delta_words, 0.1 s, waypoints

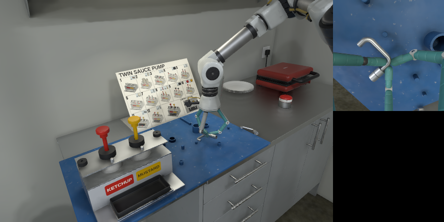R 144 501 747, 0 100 0, 50 0 87, 7, tips 0 -11 167, 9 6 167, -7 5 166. Base. Camera 525, -2 43 90, 100 6 0

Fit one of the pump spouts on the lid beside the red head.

R up 3 cw 1 close 7t500505498i495494496m501495499 B500500501
